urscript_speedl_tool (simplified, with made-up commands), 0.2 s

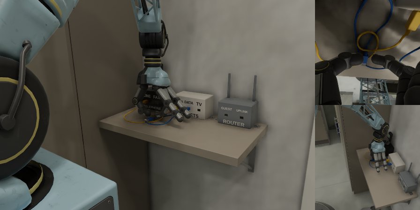R -27 311 896, -4 99 -12, 86 -3 -51, 16, tips 0 -21 158, 30 124 157, 0 18 160, -30 124 158. Camera 329, -1 29 96, 100 3 0

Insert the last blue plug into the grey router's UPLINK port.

speedl(in_tool([0.006, -0.002, 0.037, 0.00, 0.00, 0.00]), a=5)
rq_move(229)
set_thumb([0.000, 0.000, 0.000])
set_index([0.000, 0.000, 0.000])
set_middle([0.000, 0.000, 0.000])
set_ring([0.000, 0.000, 0.000])
